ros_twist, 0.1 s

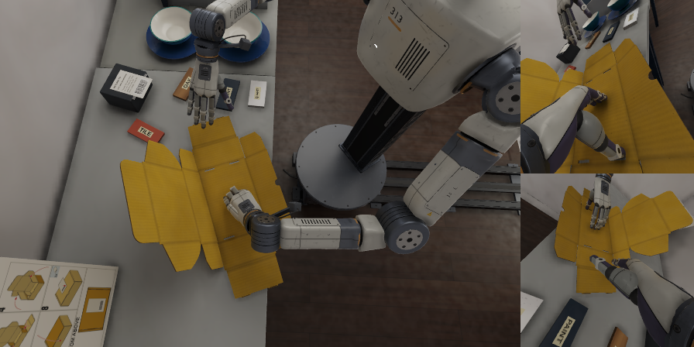R 476 -286 883, -4 -5 -100, 70 72 -7, 42, tips 76 79 91, 24 128 112, 4 143 112, -16 140 103, -39 122 87. L 566 40 794, 1 -4 -100, 3 100 -4, 96, tips 15 12 122, 21 -104 125, 3 -107 125, -13 -107 122, -28 -104 102. Base. Camera 662 229 1728, -19 -26 -95, -83 55 1

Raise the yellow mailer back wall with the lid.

right_twist: {linear: {x: 0.000, y: 0.000, z: 0.000}, angular: {x: 0.00, y: 0.00, z: 0.00}}
right_gripper: {position: 0.096}
right_thumb: {thumb_x: -0.351, thumb_y: -0.261, thumb_z: 0.001}
right_index: {index_x: -0.004, index_y: -0.065, index_z: 0.033}
right_middle: {middle_x: 0.000, middle_y: -0.062, middle_z: 0.009}
right_ring: {ring_x: 0.011, ring_y: -0.099, ring_z: 0.045}
right_little: {little_x: 0.030, little_y: -0.031, little_z: 0.026}
left_twist: {linear: {x: 0.000, y: 0.000, z: 0.000}, angular: {x: 0.00, y: 0.00, z: 0.00}}
left_gripper: {position: 0.087}
left_thumb: {thumb_x: 0.000, thumb_y: 0.000, thumb_z: 0.000}
left_index: {index_x: 0.000, index_y: 0.000, index_z: 0.000}
left_middle: {middle_x: 0.000, middle_y: 0.000, middle_z: 0.000}
left_ring: {ring_x: 0.000, ring_y: 0.000, ring_z: 0.000}
left_little: {little_x: 0.000, little_y: 0.000, little_z: 0.000}
cmd_vel: {linear: {x: 0.000, y: 0.000}, angular: {z: 0.00}}
